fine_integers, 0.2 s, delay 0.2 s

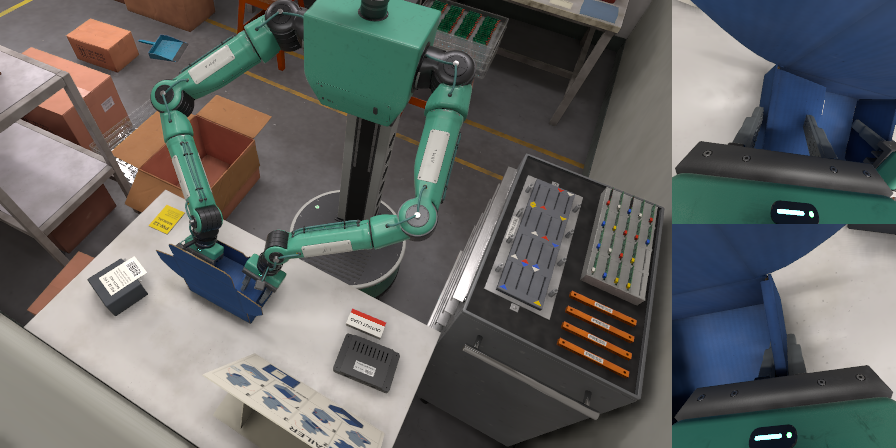R 667 -262 25, 39 -4 -92, -7 -100 1, 9. L 680 -61 80, 36 -26 -90, -6 -97 25, 55. Base. Camera 1104 328 1249, -53 -19 -82, -41 91 5
66704,-26246,2540,30545,-1004,6183,934,67975,-6110,8002,28273,-163,5399,5487,0,0,0

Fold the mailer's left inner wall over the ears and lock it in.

66621,-26176,1733,30478,-983,6259,706,68046,-6196,6307,30700,-935,5940,5501,-3,8,5
